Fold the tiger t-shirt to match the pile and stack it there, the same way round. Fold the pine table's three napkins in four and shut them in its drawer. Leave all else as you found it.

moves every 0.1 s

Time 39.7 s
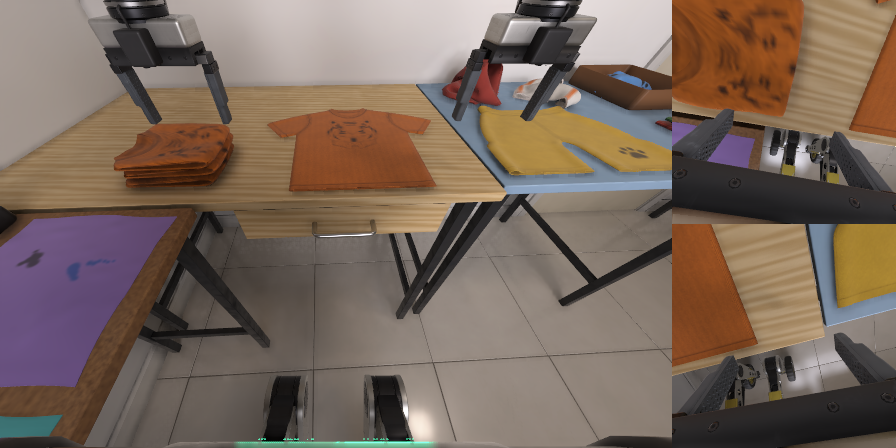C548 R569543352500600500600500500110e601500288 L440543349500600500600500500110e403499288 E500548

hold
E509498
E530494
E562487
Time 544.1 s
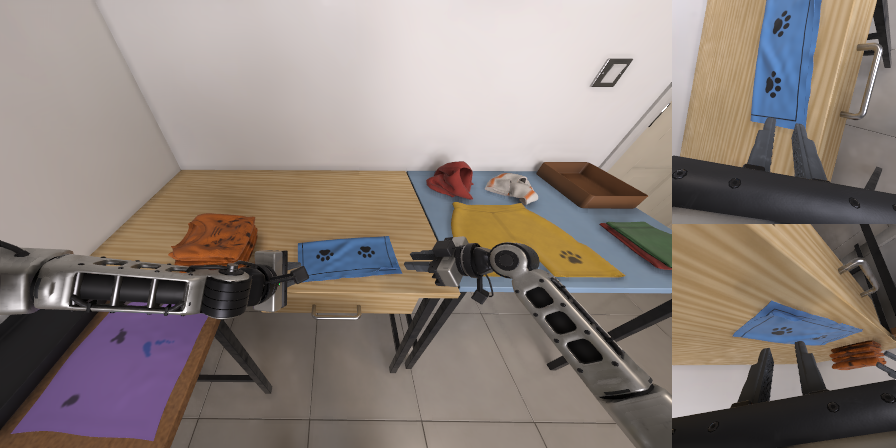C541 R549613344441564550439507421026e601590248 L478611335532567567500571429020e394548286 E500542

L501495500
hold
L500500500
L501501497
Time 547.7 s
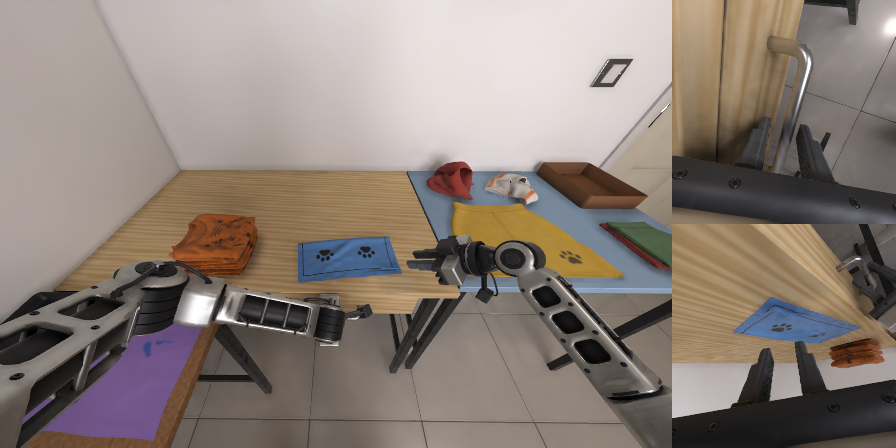C541 R549611343441564550440507421026e601590248 L498655327500588547499547412030e434573295 E500542

hold
hold
hold
L500499500500500500484
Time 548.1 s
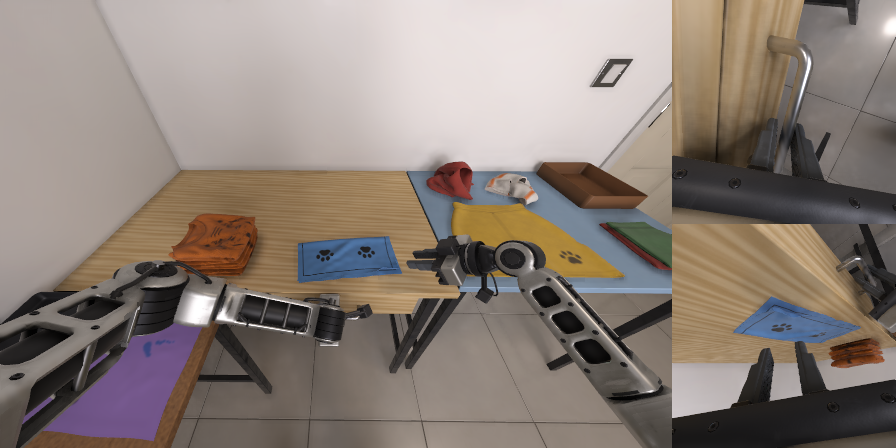C541 R549611343441564550440507421026e601590248 L498655327500588547499547412012e434573295 E500542

hold
L500499501
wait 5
R497497501501494495500 L500499498
R494495502503489491500 L500499496
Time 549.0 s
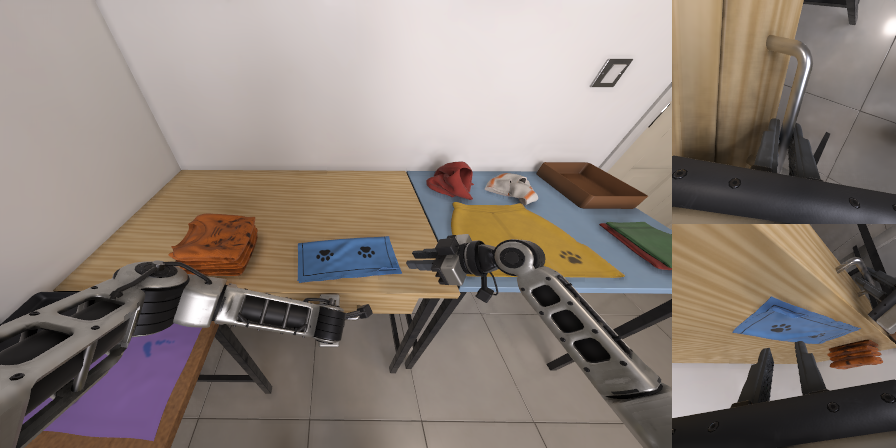C541 R549611343441565548443509419026e602589249 L498655327500588547500547412012e434573295 E500542

R493494503504487489500 L500499492
R493495502503486489503 L500499490
R493494502503486488500 L500499487498501500500e499499501
R492495502503487488500 L500499485497501500500e499498502
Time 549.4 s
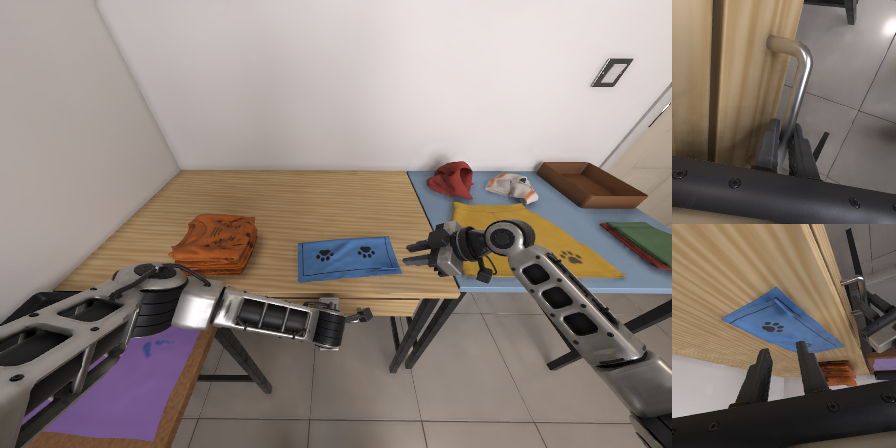C541 R546609345444572540463521410029e602586257 L498655324501588547500547412012e434573295 E500542

R492496502504487489500 L500499483496501500500
R492496502504486489500 L500499483496500501500
R493496503503486489500 L500500482496500501500
R493497503503487489503 L500500482496501500500
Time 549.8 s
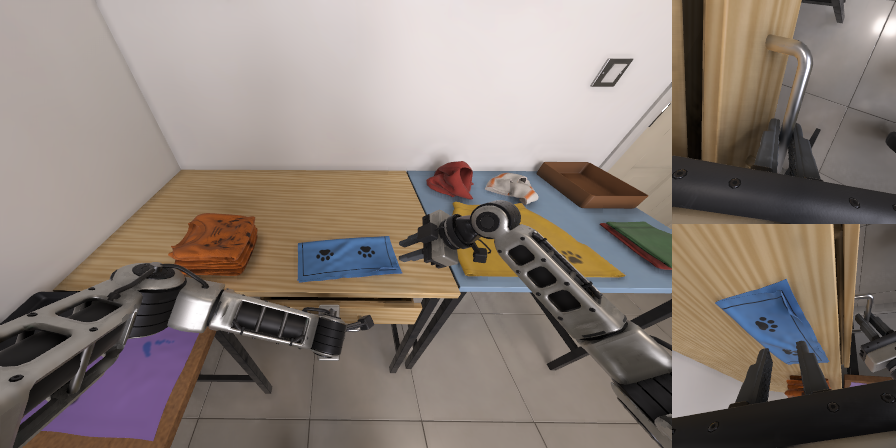C541 R542607346450580533487531406029e601583266 L498655318500590543500543410012e433573295 E500542

R492498503503487489500 L500500481495501500500
R492498503503487489500 L500500480495500501500
R492498504504487489500 L500500480496500501500
R492498504504486489500 L500500479496501501500
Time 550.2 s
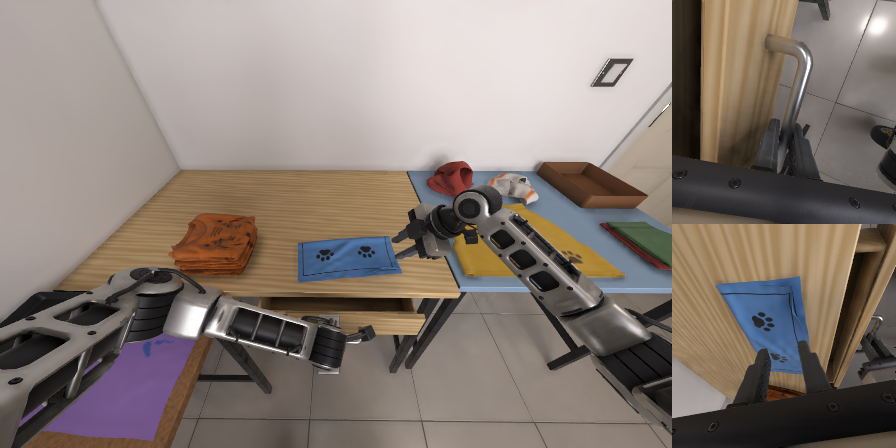C541 R539606348457586528511536407032e598580273 L498655310500593538500538407012e432574294 E500542

R492499504503486488500 L500500479496501500500
R492499504503487488503 L500500479496501500500
R492500504504487489500 L500500479496501500500e501501499
R492500504503487490500 L500500479496501501500
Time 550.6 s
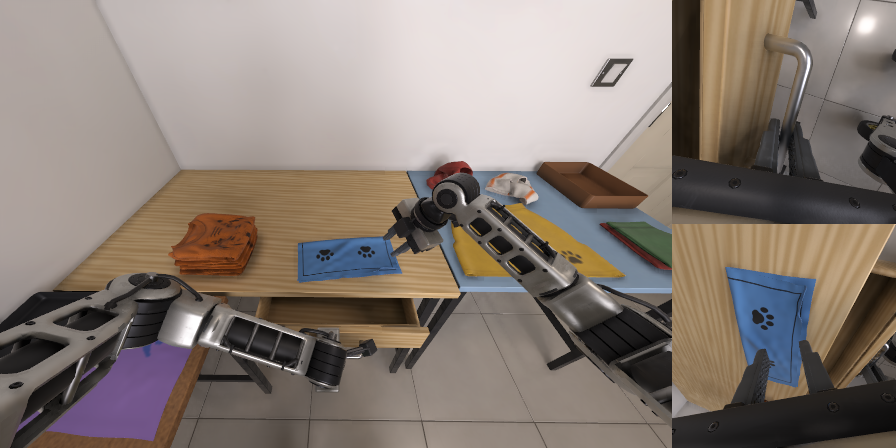C541 R535606349468591525536536414035e595577280 L498655301501594533500533406012e431576292 E500542

R491500504502486491500 L500500480496500501500
R490500504500485494500 L500500480495501501500
R490501503499485495500 L500500480495501500500
R490502503499485495500 L500500481496501500500
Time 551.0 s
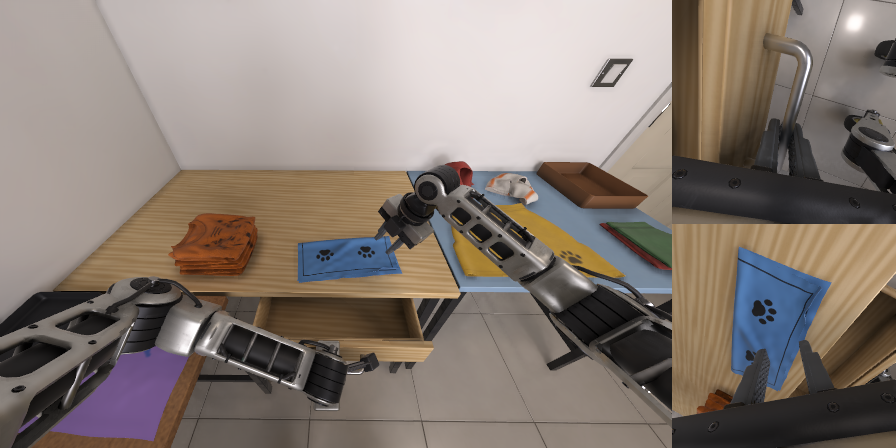C541 R531606351473594519558532425035e590574286 L498655293501596528500528404012e431577291 E500542

R490502504500485495500 L500500482496501501500
R490502504500485495503 L500500483496500501500
R489503504499485495500 L500500484496501501500
R489504504499486494500 L500500485496501500500
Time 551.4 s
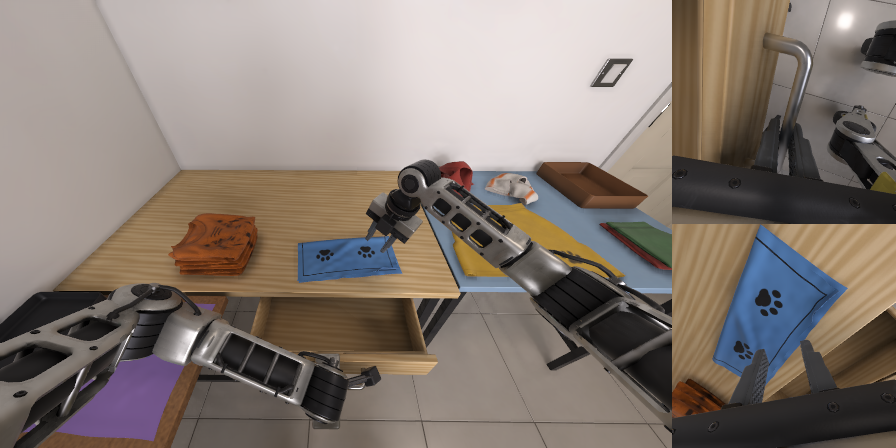C541 R527607353477596512576526440038e584571292 L497655286500597523500523403012e431579290 E500542

R489504504500486494500 L500500485495501500500
R489504504500485495500 L500500485494501500500
R489505505499485495500 L500500486493501501500
R489505505499485495500 L500500486493500501500e502499501
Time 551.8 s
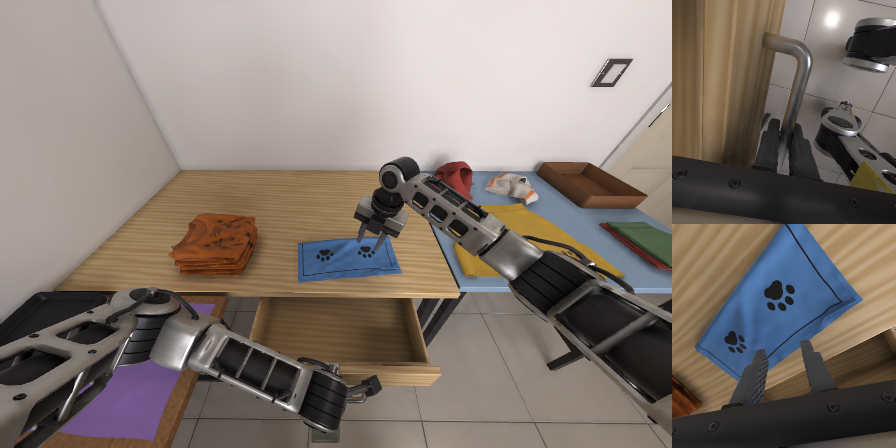C541 R522610355483598507589518459038e577568296 L497655280500599516500516401012e430580289 E500542

R489505505500485495500 L500501486494501501500
R489506505500485495503 L500501488494501500500
R489507505500485495500 L500501490493501500500
R489507505500485495500 L500500494494501500500
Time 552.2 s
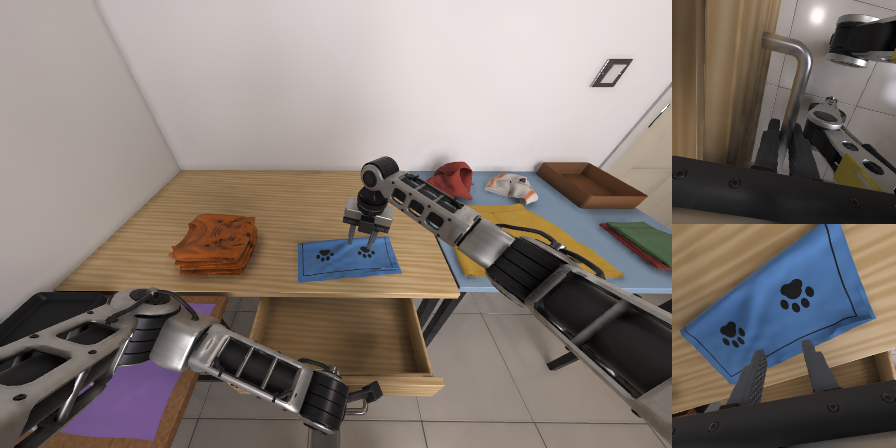C541 R517612357489599503597511481041e569565300 L497656275500600507499507400012e430580289 E500542

R488507506499486495500 L500500497496501500500
R488508506499486494500
R488508506500485494500
R489508505500486495500
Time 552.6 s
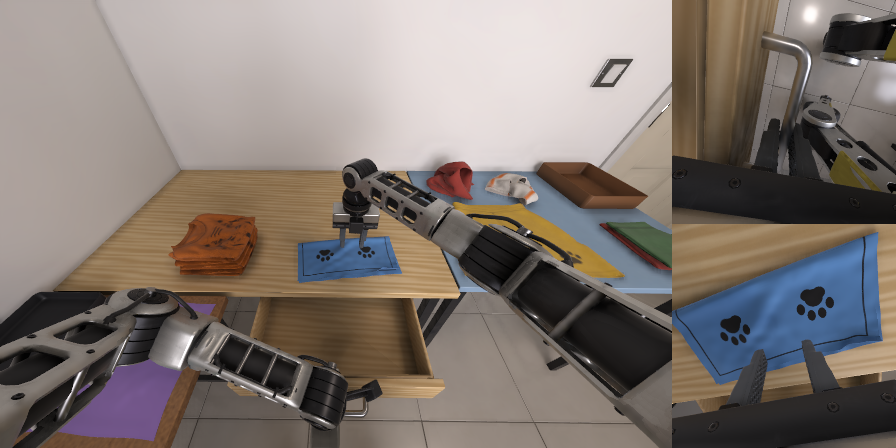C541 R512616360498600500600502503041e558561303 L497656274501600504499504400012e430580289 E500542

R494504503500492497500
R498501501
hold
hold
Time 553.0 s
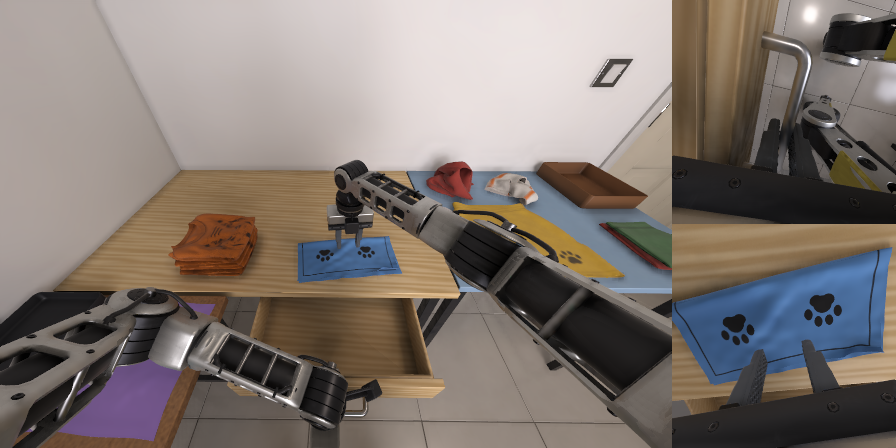C541 R510617360500600500599500510041e554560303 L497656274501600504499504400012e430580289 E500542

R500511501 L500500499499500501510
R500522501 L500500499499500501518
R499524501
R499521501 L500499501
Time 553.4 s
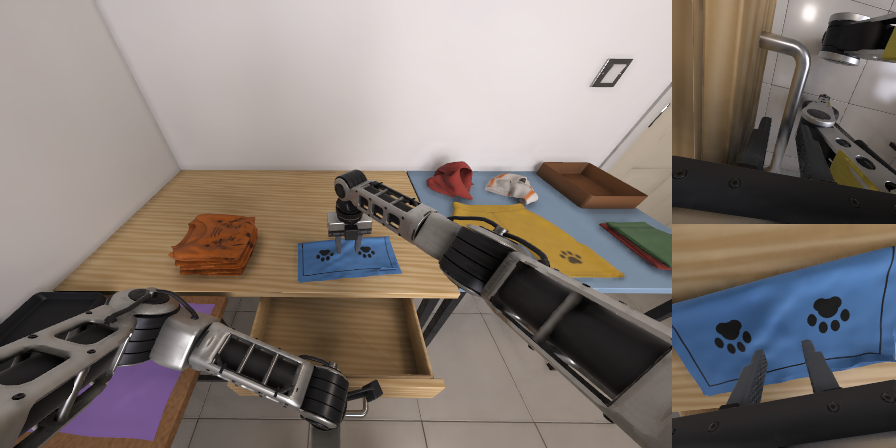C541 R510624361500600500600500510041e551562302 L497656273500600503500503400030e430580289 E500542

R500517501 L500495501
R500513501 L500490500
R500510500 L500482500
R500508500 L499475500
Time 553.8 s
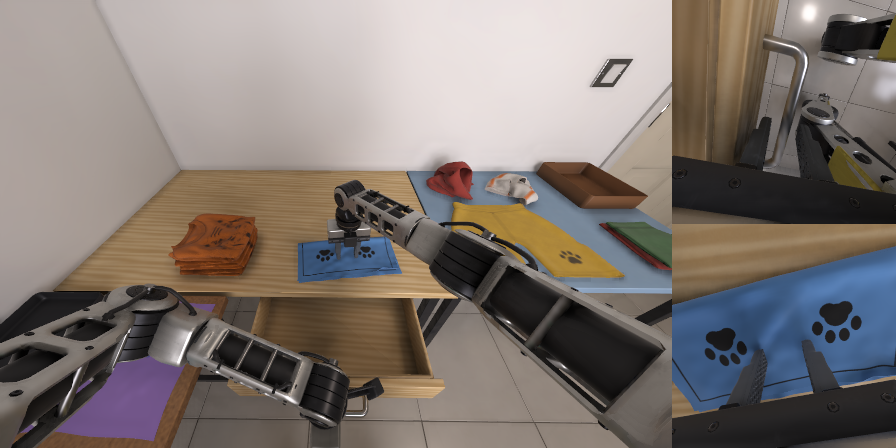C541 R510630361500600500600500510041e548563301 L497651274500600503499503400030e430578290 E500542

R500505500 L500471500
R500503500 L500469501
L500471500
R500501500500499500496 L500475500501500500500
